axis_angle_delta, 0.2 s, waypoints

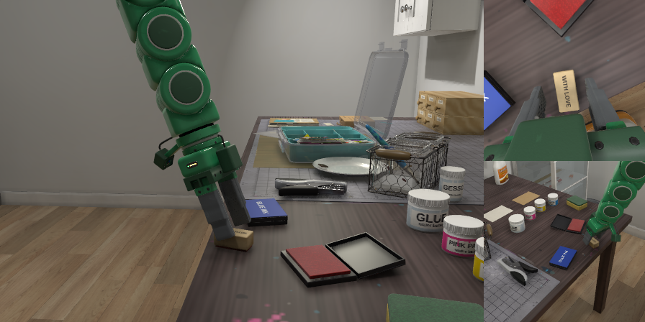R 647 26 787, 36 -12 -92, -30 -95 1, 55. Camera 718 -626 1036, -8 97 -22, 100 9 0

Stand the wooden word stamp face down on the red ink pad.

position: 0.2 -0.2 -1.0; rotation: -0.50 -0.77 0.38 0.1
